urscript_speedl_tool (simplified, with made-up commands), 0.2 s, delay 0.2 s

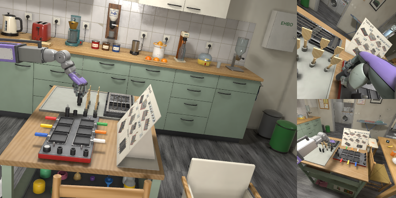R -296 590 1500, -1 100 0, 97 1 -22, 14, tips 15 33 122, 24 62 123, 6 61 123, -8 28 65, -17 31 57. Base. Camera 1580, 6 34 94, 99 -17 0

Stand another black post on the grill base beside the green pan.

speedl(in_tool([-0.138, 0.183, 0.018, -0.01, -0.01, -0.05]), a=5)
rq_move(255)
set_thumb([0.000, 0.000, 0.000])
set_index([0.000, 0.000, 0.000])
set_middle([0.000, 0.000, 0.000])
set_ring([0.000, 0.000, 0.000])
set_little([0.000, 0.000, 0.000])
set_base([0.000, 0.000, 0.00])
